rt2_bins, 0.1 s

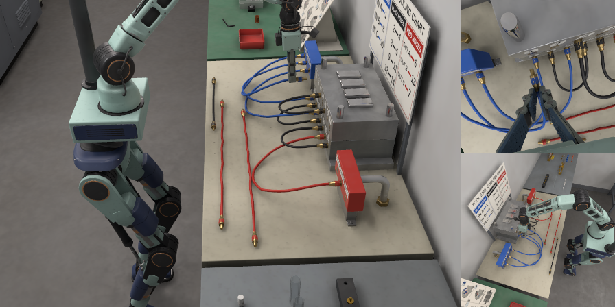R 607 179 143, 7 -1 -100, 0 -100 1, 9. Base. Camera 384 -1483 1095, 0 79 -61, 100 -2 -3

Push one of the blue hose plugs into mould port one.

0 129 128 128 128 128 128 254 128 128 128
